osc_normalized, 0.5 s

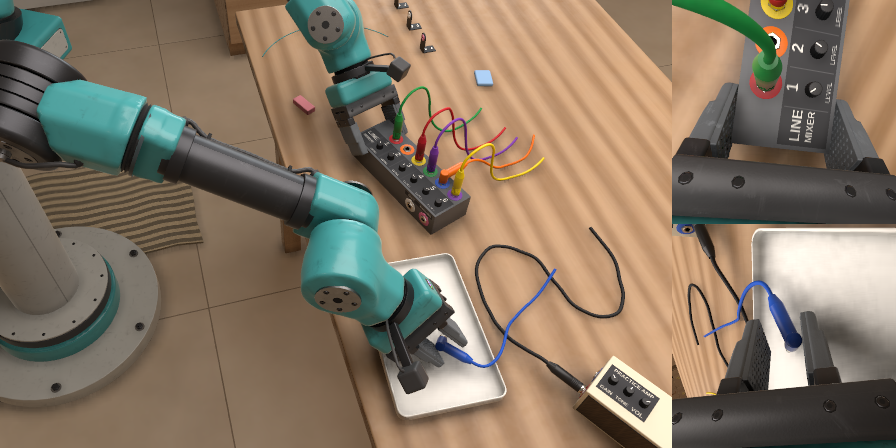R 977 -253 41, 69 10 -71, -55 -57 -61, 29. L 815 80 37, 52 -43 -74, -63 -77 0, 70. Camera 928 -645 749, -14 60 -79, 96 27 3

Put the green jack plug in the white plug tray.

[-0.028, 0.016, 0.054, -0.044, -0.018, 0.141, 0.39, 0.000, 0.000, 0.000, 0.000, 0.000, 0.000, -0.17]
